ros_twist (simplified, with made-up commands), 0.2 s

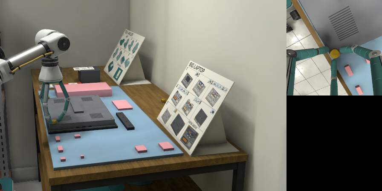R 327 -416 63, 0 -1 -100, 55 -84 0, 28, tips 0 -21 200, 18 10 200, -18 10 200. Base. Camera 228 -1886 553, 28 92 -27, 96 -29 1

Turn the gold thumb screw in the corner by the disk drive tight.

twist: {linear: {x: -0.001, y: -0.002, z: -0.002}, angular: {x: 0.00, y: 0.00, z: 2.06}}
gripper: {position: 0.028}
thumb: {thumb_x: 0.000, thumb_y: 0.000, thumb_z: 0.000}
index: {index_x: 0.000, index_y: 0.000, index_z: 0.000}
middle: {middle_x: 0.000, middle_y: 0.000, middle_z: 0.000}
cmd_vel: {linear: {x: 0.000, y: 0.000}, angular: {z: 0.00}}
